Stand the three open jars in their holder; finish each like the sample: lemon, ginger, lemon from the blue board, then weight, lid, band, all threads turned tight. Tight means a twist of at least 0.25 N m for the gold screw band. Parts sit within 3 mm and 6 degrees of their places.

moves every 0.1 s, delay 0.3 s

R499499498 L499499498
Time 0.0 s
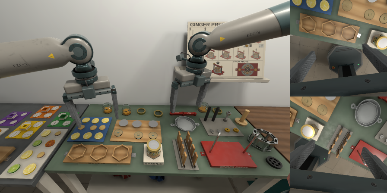C533 R545582354500600500594500533128e613489309 L454583334500600500594500533128e381524292 E480532

hold
L500500498500500499500
L502500496499500498500
L504501494498499497500
L507501492497499495500e498503500
R500499499 L509501489496499494500e497503499
L511501487494498492500e496503498
L513500485493498490500e495506498
L516500483492497488500e493507497
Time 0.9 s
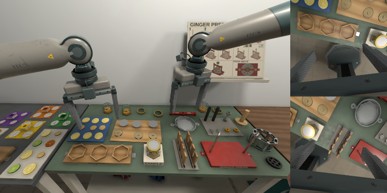C533 R545583354500600500594500533128e613489309 L456584333503600498594498534128e380525292 E480532

L518498482491497487500e492508497
L521497480490496486500e492509497
L523494479489495484500e491509496
L524491478488494483500e489511495
L525488478487493482500e489511495
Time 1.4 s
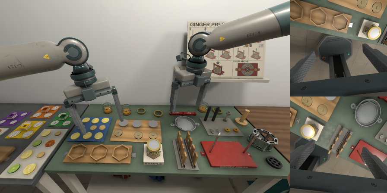C533 R546582354500600500594500533128e614489309 L461584328517598489592489538128e378527291 E480532

L527484478486492480500e489512495
L528479479485491479500e488513494
L528474481484490478500e487514493
L528470484482488477500e487516493
L527465488481487476500e487514492
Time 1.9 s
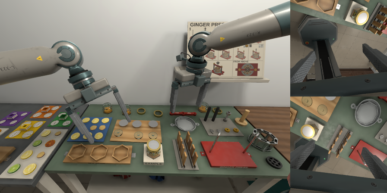C533 R546583354500600500594500533128e614489309 L472581320540588475584475548128e374530289 E480532

L524460493480485475500e486516491
L522455498479484475500e485517490
L518452504477483475500e485516489
L513449511476482475500e485518489
L508447519475480475500e485517488
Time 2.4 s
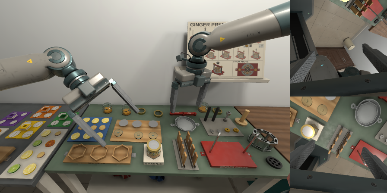C533 R546583354500600500594500533128e614489309 L483569314570563465564466568128e369535286 E480532

L502447527473479475500e484519487
L495448534472477475500e484519486
L487452542470477475500e484519485
L479457549469476476500e484519484
L471464555467476477500e485520484
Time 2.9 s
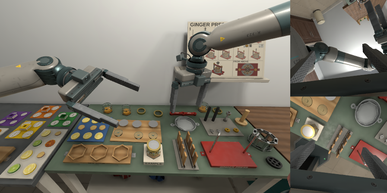C533 R546582354500600500594500533128e614489309 L489548319594523473532477592128e362541281 E480532

L463472560465475477500e485519483
L456481563463475478500e485520482
L450492565462475479500e486517482
L445504564461476480500e486518481
L443515561460477481500e487515481
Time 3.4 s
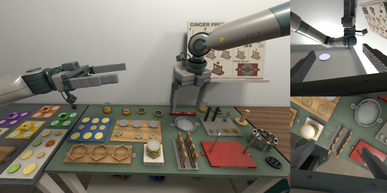C533 R546583354500600500594500533128e614489309 L481531340599485505497516599128e356547274 E480532

L443526556459478482500e489514483
Re498499502 L447535550458479484500e490511484
L453542542457481486500e492508486
L460549533455484487500e494504490
Re498502502 L469554524452486488500e496499494
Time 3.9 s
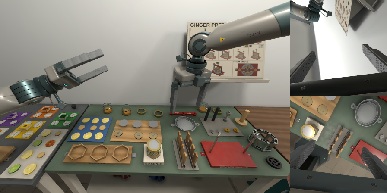C533 R546583354500600500594500533128e614489309 L459533366584475549480568570128e350553266 E480532

L479555515450488488500e499494498
R500499499 L488557506447489488500e503487504
L495557498444489488500e506484509
L497551494446488488500
L495544491447485488500
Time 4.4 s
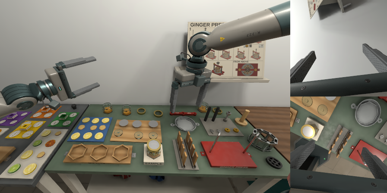C533 R546582354500600500594500533128e614489309 L443552380567501575486598512128e348554262 E480532

L492539490450481489500e512481517
L489532489453478490500e514481519
L486527489457475491500e514482518
L484521488460474492500e514482517
L482518487464472494500e513484515
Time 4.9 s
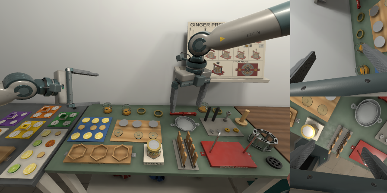C533 R546582354500600500594500533128e614489309 L441573379557546568509579439128e350547266 E480532

L482514485466471495500e514485516
L481512483469470496500e513486514
L482509482471470497500e513487514
L481508480473470498500e512487512
L482505480475470499500e511487510
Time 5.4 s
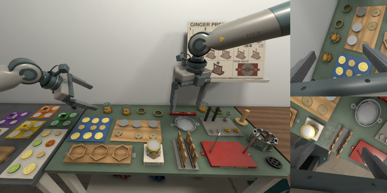C533 R546582354500600500594500533128e614489309 L434583375542575552544533416128e355540272 E480532

L482504479477470500500e510489509
L483503478479471500500e509490508
L483502478481472501500e508492507
L484502478483472501500e506493505
L484502479485473502500e506494505
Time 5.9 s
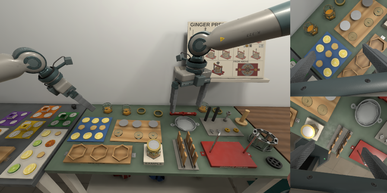C533 R546582354500600500594500533128e614489309 L427586367527590534577501436128e359535275 E480532

L485502480486474502500e505495504
L486502480488476502500e504496503
L487502481489477502500e503498503
L488502482490478503500
L489502483491480503500
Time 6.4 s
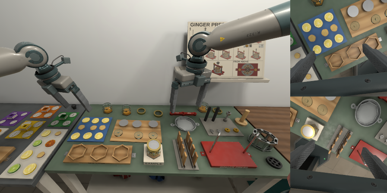C533 R546582354500600500594500533128e614489309 L420588359515597520596491472128e361532277 E480532

L489502484492481503500
L490502485493483503500
L491502486494484503500
L492501487495486502500
L493501489496487502500e500503501
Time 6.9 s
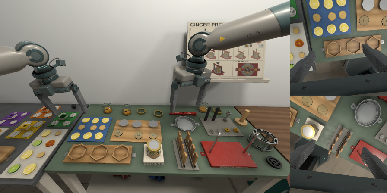C533 R546582354500600500594500533128e614489309 L415589352507599509600493504128e362530277 E480532

L493501490497489502500
L494501491497490502500
L495500493498492502500
L496499494498494501500
L497499495498496501500
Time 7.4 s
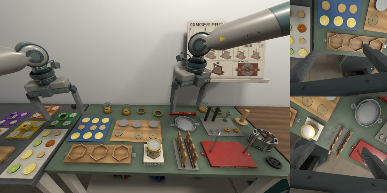C533 R546582354500600500594500533128e614489309 L412590348502600503597497524128e362530276 E480532

L498499496499497501500
hold
hold
hold
hold
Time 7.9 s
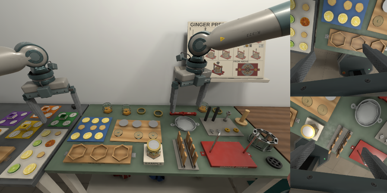C533 R546582354500600500594500533128e614489309 L410590346500600500594500533128e362529276 E480532

hold
hold
L500499498
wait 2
L500499498
R501499499
R502498499
R504497500501501500500
R506497501501502500500
R509496501502502500500e503498495
R511496502502503500500e504498494
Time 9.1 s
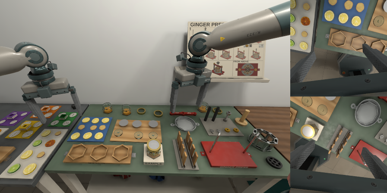C533 R546582354500600500594500533128e614489309 L410590346500600500594500533128e362529276 E480532

R513495502502503500500e505498492
R515494503502504500500e506499492
R517494503503504500500e508499490
R519493504503504500500e509499489
R521493504503505500500e510500487
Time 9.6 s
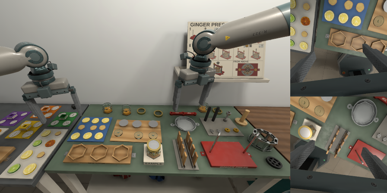C533 R549581355500600502595500530128e616489306 L410590346500600500594500533128e362529276 E480532

R524493504504505500500e511501486
R525493503504506500500e513501484
R527493503504506500500e514502483
R528493502504506500500e514502482
R530493502504507501500e515504481
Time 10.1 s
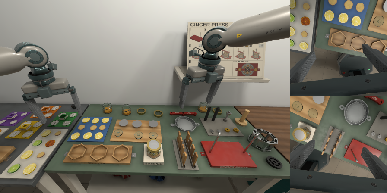C533 R557579357500600506597499524128e621489300 L410590346500600500594500533128e362529276 E480532

R531494502504507501500e516505480
R532494501504507501500e517506480
R533496500504507501500e517508479
R533497499503508502500e518509479
R534499498503508502500e518511479
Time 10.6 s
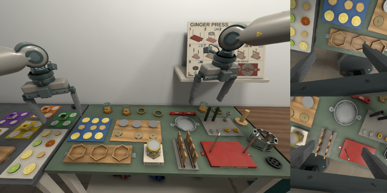C533 R569577359499599511599499515128e628491291 L410590346500600500594500533128e362529276 E480532

R533499498503508502500e519513479
R533501497503507502500e519515479
R532503496503507503500e519517479
R531506495503507503500e519519479
R530508495503507503500e519521480
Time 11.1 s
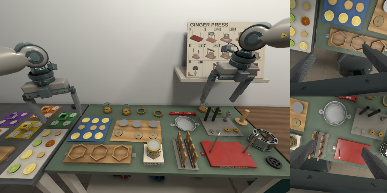C533 R583576359497599516600502505128e637496282 L410590346500600500594500533128e361529276 E480532

R528509495503507504500e518523482
R526511495502506504500e518525483
R524513495502506504500e518527485
R521516495501505504500e517528487
R519517495501505504500e517531489
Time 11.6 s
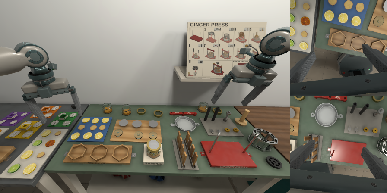C533 R595579358494598521600508495128e645504272 L410590346500600500594500533128e361529276 E480532

R516519496501504505500e516533491
R513520497501504505500e515534493
R509522498501503505500e513534496
R506522499501502505500e512535498
R503523500501501504500e511536501
